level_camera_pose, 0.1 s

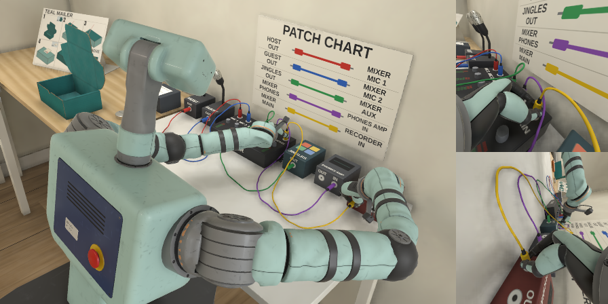R 390 732 918, 38 85 37, -70 0 72, 2, tips 16 30 104, 13 51 105, 5 38 52. L 227 697 1248, 77 53 35, 42 0 -91, 2, tips 13 -30 104, 14 -51 106, 5 -38 53. Base. Camera 1554, 2 53 85, 100 -3 0
R598683480538585537430500572002t500500500i500500500m500500500 L557674562577553535542500409002t500500500i500500500m500500500 B500500500

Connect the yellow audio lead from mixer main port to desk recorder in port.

R597682480538585537431500572003i500501500 L556674561578553533539500408002i500499499
